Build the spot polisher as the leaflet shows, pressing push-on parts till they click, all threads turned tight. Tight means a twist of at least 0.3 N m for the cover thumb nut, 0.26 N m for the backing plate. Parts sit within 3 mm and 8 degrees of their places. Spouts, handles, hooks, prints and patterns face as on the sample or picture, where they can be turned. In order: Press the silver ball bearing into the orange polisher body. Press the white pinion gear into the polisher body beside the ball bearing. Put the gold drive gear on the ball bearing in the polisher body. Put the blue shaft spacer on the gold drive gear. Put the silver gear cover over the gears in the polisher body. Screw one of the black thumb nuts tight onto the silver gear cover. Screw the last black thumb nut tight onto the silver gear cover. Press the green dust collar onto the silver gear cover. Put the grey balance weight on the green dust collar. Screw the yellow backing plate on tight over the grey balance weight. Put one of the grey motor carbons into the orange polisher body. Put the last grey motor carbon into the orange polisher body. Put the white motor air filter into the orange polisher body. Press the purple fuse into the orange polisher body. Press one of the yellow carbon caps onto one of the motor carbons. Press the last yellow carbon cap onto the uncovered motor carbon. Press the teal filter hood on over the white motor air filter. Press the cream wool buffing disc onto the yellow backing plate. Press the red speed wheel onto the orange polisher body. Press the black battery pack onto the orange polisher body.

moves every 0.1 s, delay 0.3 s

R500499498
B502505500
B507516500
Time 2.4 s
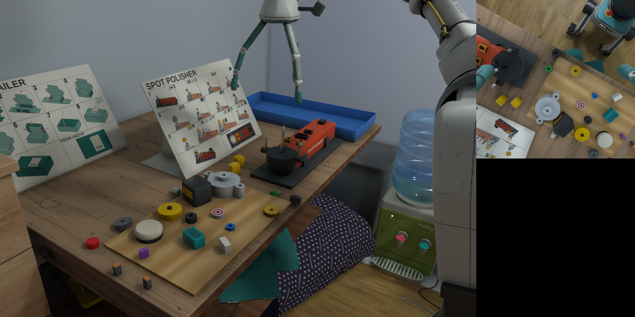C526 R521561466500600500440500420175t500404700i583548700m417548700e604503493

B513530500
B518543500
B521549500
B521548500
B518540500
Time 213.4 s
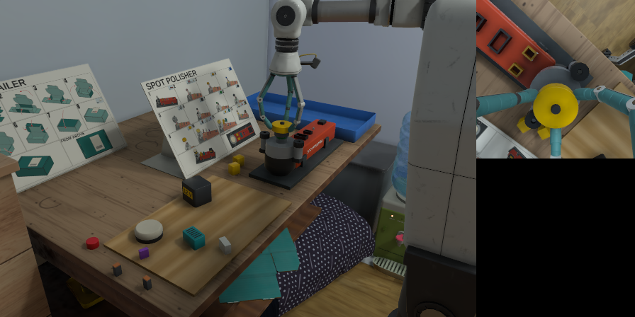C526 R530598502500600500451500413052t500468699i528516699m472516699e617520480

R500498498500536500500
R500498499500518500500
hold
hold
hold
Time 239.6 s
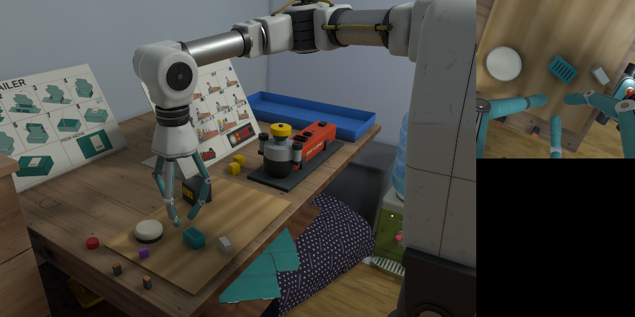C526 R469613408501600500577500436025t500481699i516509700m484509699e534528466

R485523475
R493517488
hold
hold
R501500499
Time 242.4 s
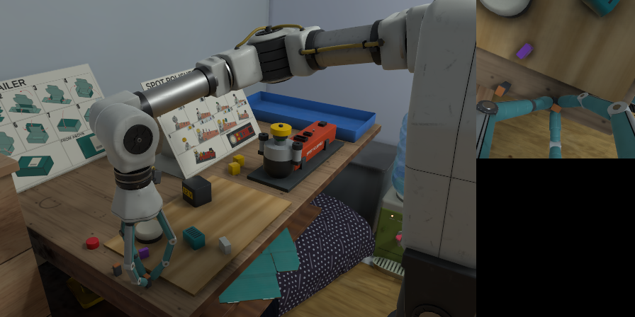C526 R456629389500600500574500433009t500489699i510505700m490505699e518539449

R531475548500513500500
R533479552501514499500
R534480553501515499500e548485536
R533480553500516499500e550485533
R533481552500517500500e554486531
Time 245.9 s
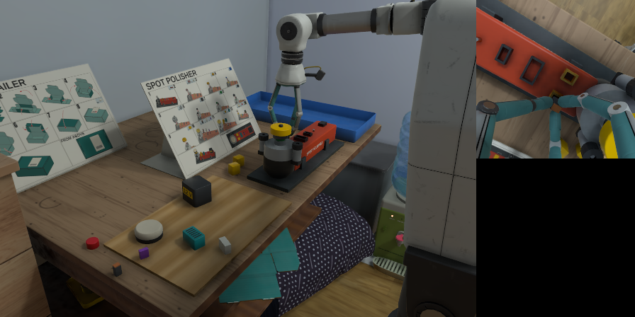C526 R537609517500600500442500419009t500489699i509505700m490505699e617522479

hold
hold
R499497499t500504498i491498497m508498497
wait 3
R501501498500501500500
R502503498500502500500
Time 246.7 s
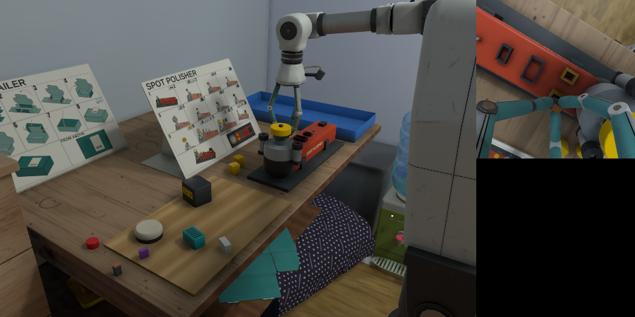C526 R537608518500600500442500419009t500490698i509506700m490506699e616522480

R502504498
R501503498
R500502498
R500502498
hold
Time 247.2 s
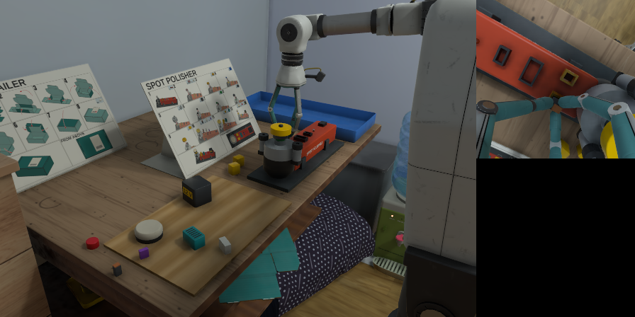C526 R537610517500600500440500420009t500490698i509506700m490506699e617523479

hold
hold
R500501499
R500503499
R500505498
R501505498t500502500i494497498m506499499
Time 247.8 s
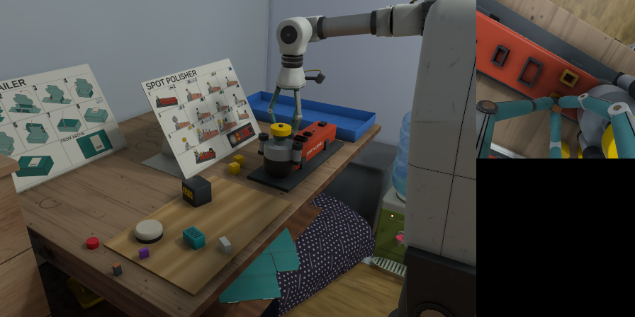C526 R537611517500600500440500420009t500490698i509506700m490506699e617523479

R501503498t500501500i498499500m502500500
R500501498t500499500i500501500m499500500
Ri501501500m499500500
Rt500498500i502502500m498501500
R500500499t500498500i502502500m498502500
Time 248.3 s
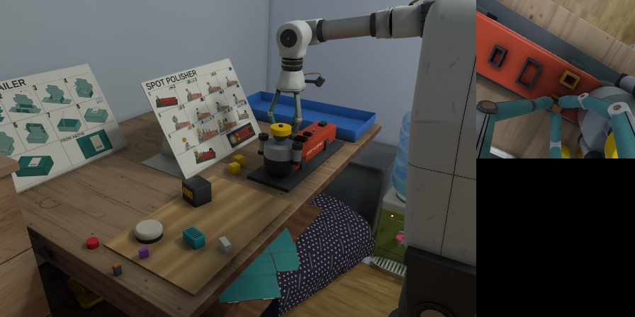C526 R537613517500600500440500420010t500489699i509506700m490506700e616524480

Rt500497500i503502500m496503500
Rt500499500
R500497499m496503501
R500484499t500499500i502501500
R500468498t500498500
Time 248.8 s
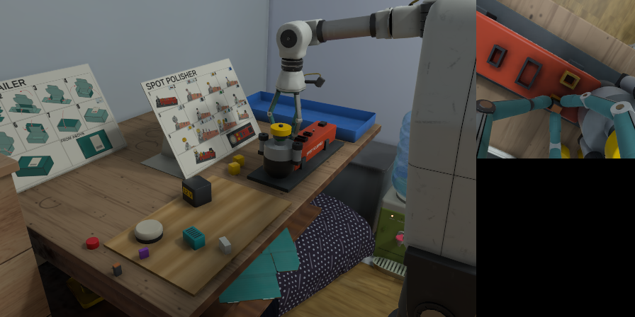C526 R537613517500600500440500420015t500486699i512508700m488506699e616524480

R497452494t500498501m501500500
R492444488500501500500t500497501i501500500m499500500e501485500
R482446477
R473455465t500498500
R466472455
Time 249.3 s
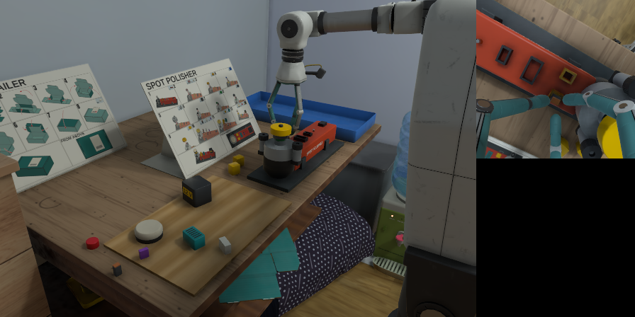C526 R537605517500600500440500420022t500484699i515509700m485509700e617522479

R462485450500501500500
R459498447
R459505446499501500500
R459511446499501500500
R460514447499502500500e462503504
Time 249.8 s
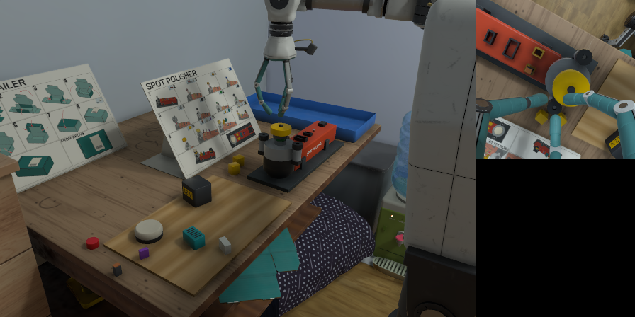C526 R525588503500600500439500421024t500481700i516509700m484509700e611517481

R460515447e460503503
R460515448e457504501
R460515448500501500500e457506500
R460515448
R460515447500502501500
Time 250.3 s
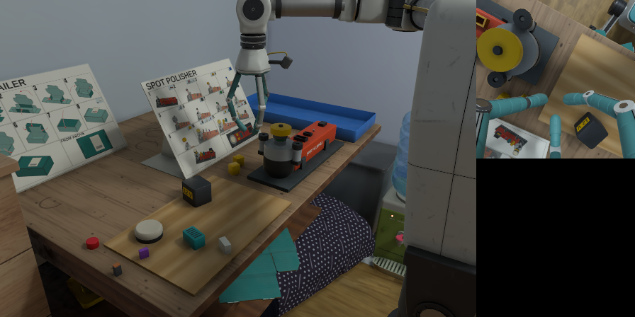C526 R505594477501600500437500422024t500481700i516509700m484509700e591519484

R459515447
R459515448500502501500
R460515448
R460515448500501500500e448508483
R460515447500501500500
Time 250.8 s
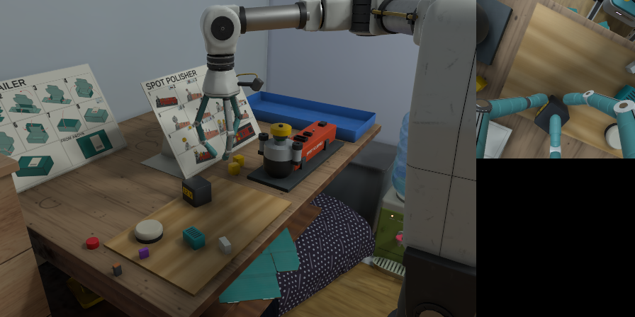C526 R486601455500600500436500423024t500481700i516509700m484509700e568522481

R460515448
R460515448500501501500
R460515448500501501500
R460515448500502501500
R460515448
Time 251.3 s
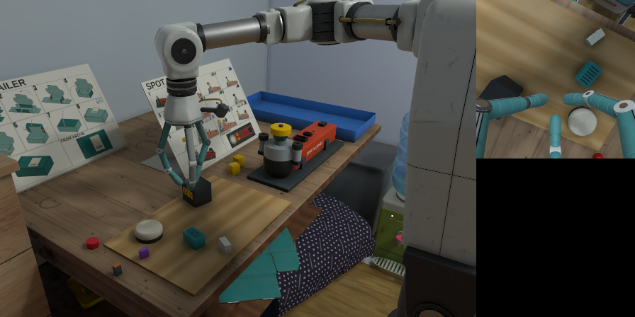C526 R470607435501600500435501424024t500481700i516509700m484509700e548525474

R460515448
R461516448
R463517451500501501500
R472521462
R482523475
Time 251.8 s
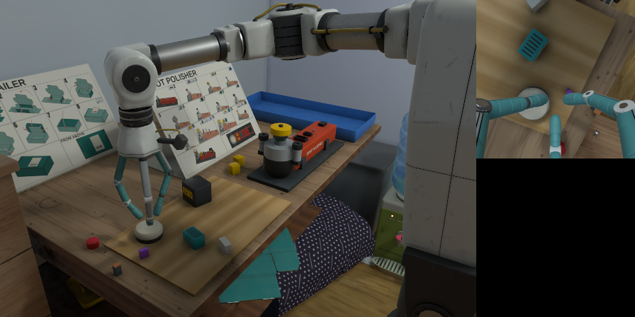C526 R451615413501600500433501426024t500481700i516509700m484509700e526531459

R492517488
R497508495
hold
hold
hold
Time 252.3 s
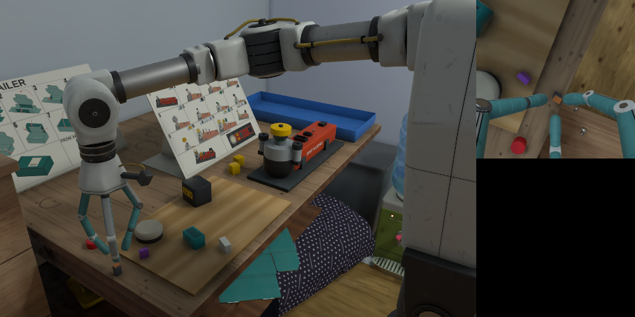C526 R439624398501600500432500426024t500481700i516509700m484509700e514537445

hold
hold
R501499499
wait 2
R500507499
R500514499
R501519499
R500516499t500503500i497498500m503499500
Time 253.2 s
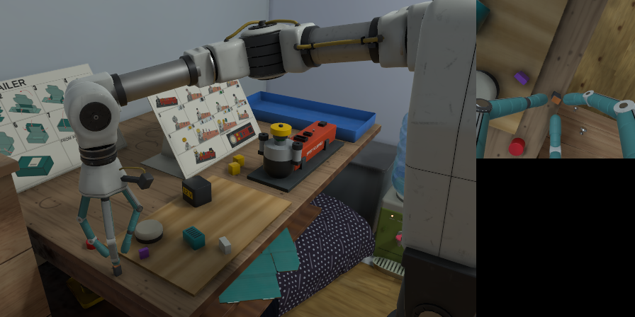C526 R439624398500600500432500426024t500481700i516509700m484509700e514537445

R500511499t500505500i495497500m505498500
R500505499t500505500i495497500m505498500
Rt500505500i495497500m505497500
R501500499t500505500i495497500m505497500
Rt500505500i498499499m501500500
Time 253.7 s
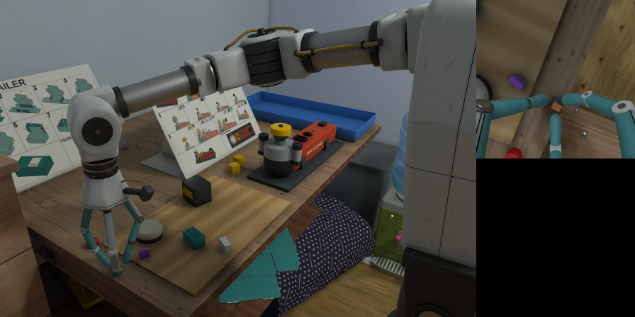C526 R439631398500600500432500426018t500484700i513507700m486508700e514540444

Rt500502499i495497498m504498498
Rt500505498i491495496m509495496
hold
hold
R501487499
R503476502
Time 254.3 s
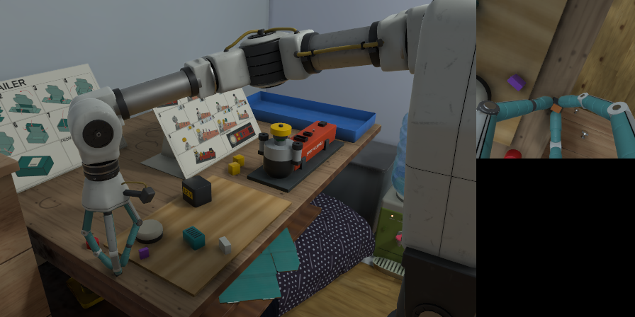C526 R439632398500600500432500426009t500490699i509505700m490506699e514540444

R512466512500499500500i491496497
R524465525e520478531
R534469537
R541474543
R543479546500499499500
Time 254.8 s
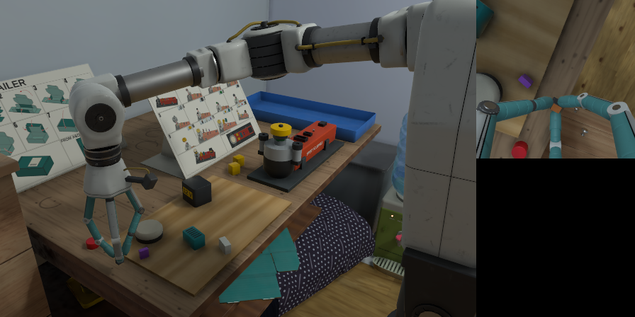C526 R442624400500600500433500426009t500490699i509505700m490506699e515537446

R544480547
R543480547500499499500
R544480546500499499500
R544480546
R544481546500499499500
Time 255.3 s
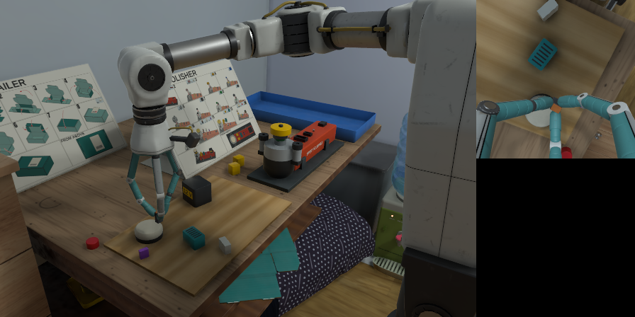C526 R460613420500600500434500425009t500490699i509505700m490506699e533529465

R543481546500499499500
R543481546500498499500e557489520
R543480546e556488516
R543480546e557488513
R544480546501499500500
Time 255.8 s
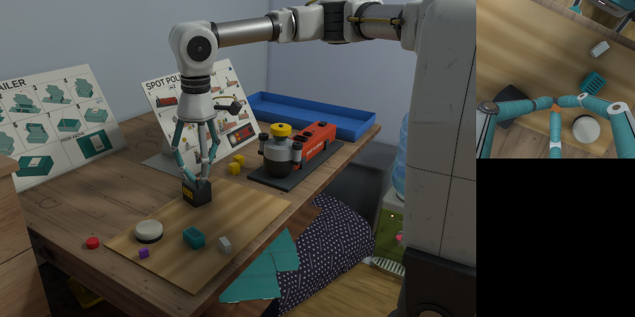C526 R479605441500600499435500424009t500490699i509505700m490506699e557525478

R544480546
R544480546500499500500t500505498i491497497m508497497
R543481546500498499500
R543481547
R543480546
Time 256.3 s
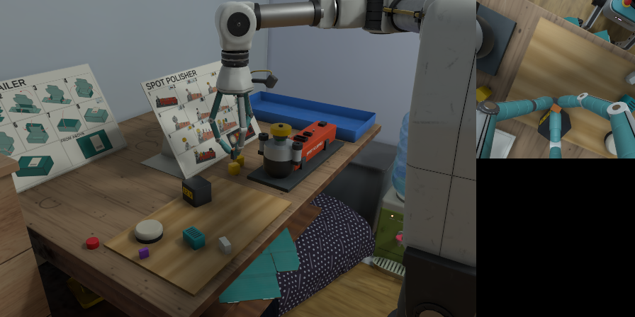C526 R499597462499600500436499423009t500490699i509505700m490506699e583520483

R543480546
R544481546501499500500
R544482547
R544484547501499499500
R544490547500499499500
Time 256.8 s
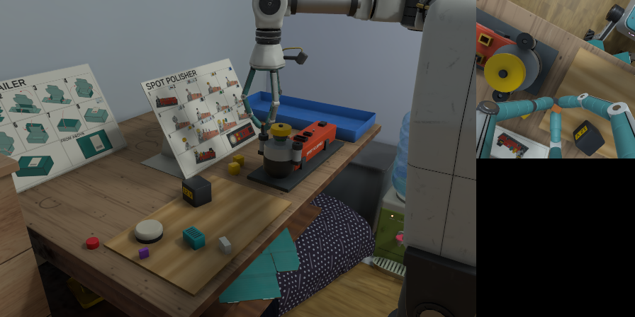C526 R518589483500600499438499422009t500490699i509505700m490506699e606518482

R544498547
R539514542500499500500
R533531534501499500500
R520546520
R510553509e504506499
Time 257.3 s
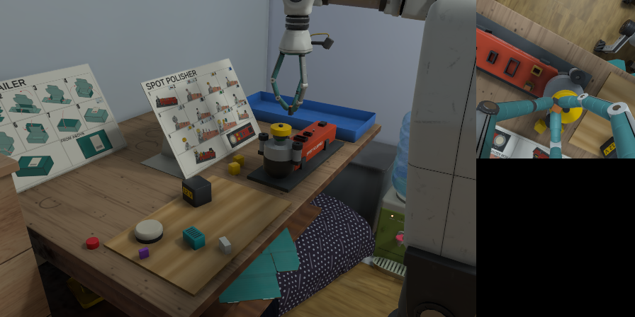C526 R538585504500600499439499421009t500490699i509505700m490506699e622518478

R502547501
R500536499
R500520498
hold
hold
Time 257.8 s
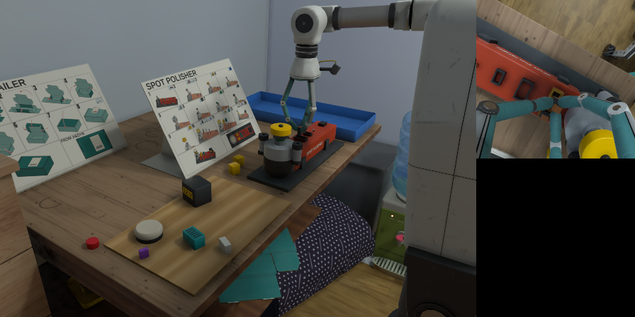C526 R545605512500600500440500420009t500490699i509505700m490506699e626520476

R500499498
Rm509498497
hold
R499500498500499500500
R499502498500498500500
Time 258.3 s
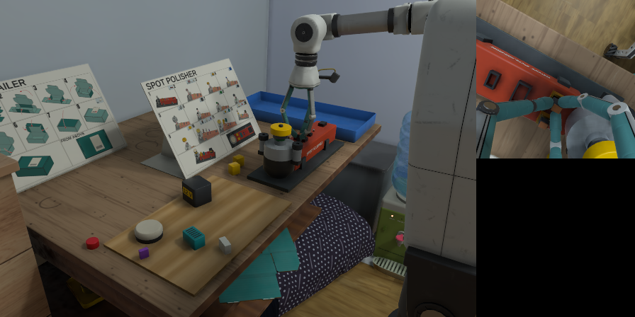C526 R545609512500600500440500420009t500490699i509505700m490506699e626521476

R499503498
R500503498
R500502498
R500502498
hold
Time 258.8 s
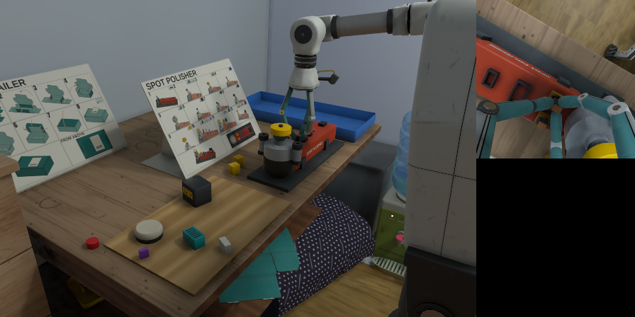C526 R545610512500600500441500419009t500490699i509505700m490507699e626521476

hold
hold
hold
hold
hold
R500498498
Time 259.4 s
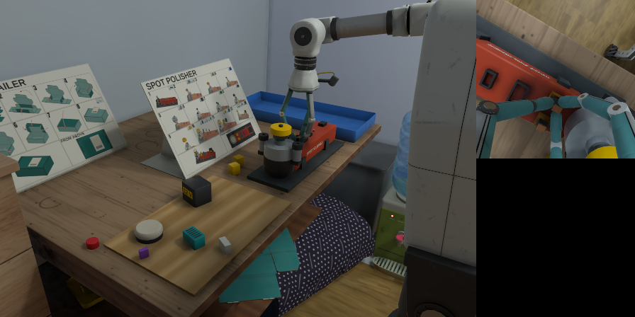C526 R545611511500600500441500419009t500490699i509505700m490507699e625522476

hold
hold
R500500498t500503499i491497497m508496497
R500503498
R500505498
R500505498t500503499i493498498m507498498
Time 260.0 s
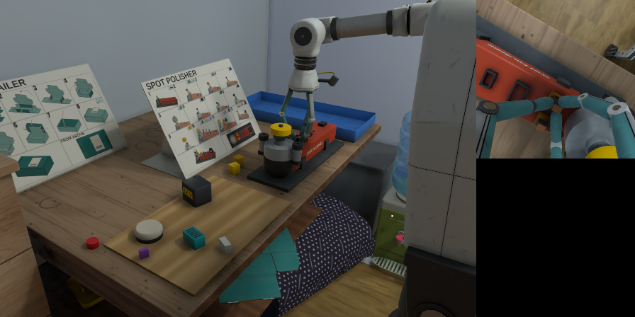C526 R545611511500600500441500419009t500490699i509505700m490507699e625522476

R500503498t500501499i498499499m502499499
R500502498t500499500i500501500m500501500
Ri501501500m499501500
Rt500499500i502502500m498502500
Rt500498500i503502500m498502500
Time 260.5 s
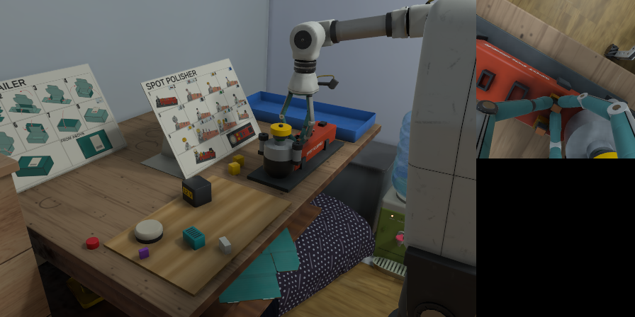C526 R545613511500600500441500419010t500489699i509505700m489506700e625522476

Rt500495500i506505501m496503500
Ri507505501m498502500
R500498499i507505501m499501500
R500493499i501501500
R500488499i499499500
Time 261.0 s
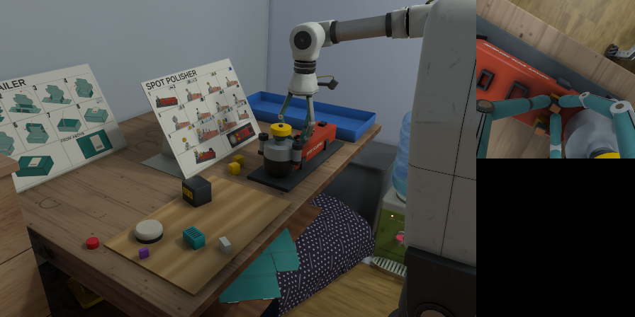C526 R545614511500600500441500419019t500484699i513507699m485509699e625522477

R501485499i498499500
R501485499
R501488499
R500492499
hold
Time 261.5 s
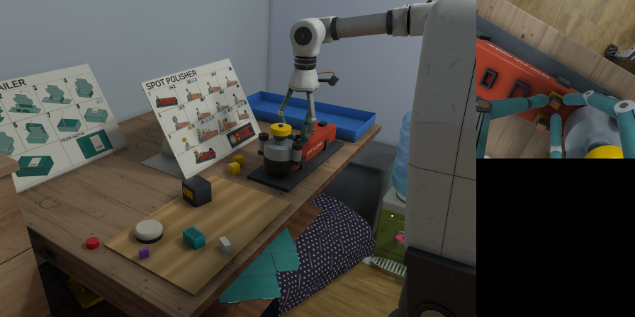C526 R545610511500600500441500419022t500483699i515509700m485509699e625522476

hold
hold
Rt500504501i495497500m504497500
hold
Rt500505500i495497500m504497500
Rt500506500i495497500m504498500
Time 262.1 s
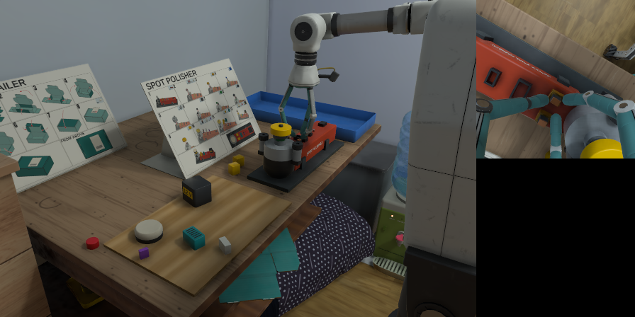C526 R545608512500600500441500419022t500483699i515509700m485509699e626521476

Rt500506500i495497500m504498500
Rt500505500i495497500m504498500
Rt500506500i495497500m504497500
Rm504497500
R500500498t500503499i497498499m502499499
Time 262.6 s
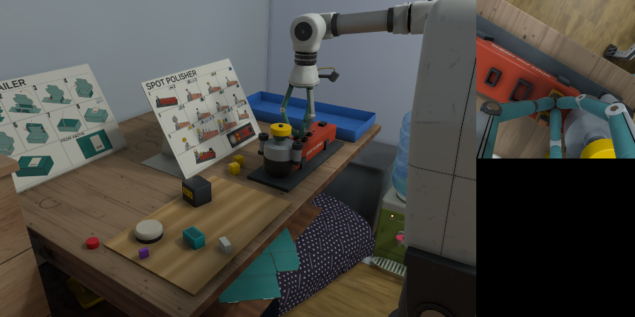C526 R545608512500600500441500419003t500493700i506504700m492505699e626521476

R500504498t500507497i492495496m507496497
R500507498
R501508499
R501506499
Rt500508497i490493496m509495496
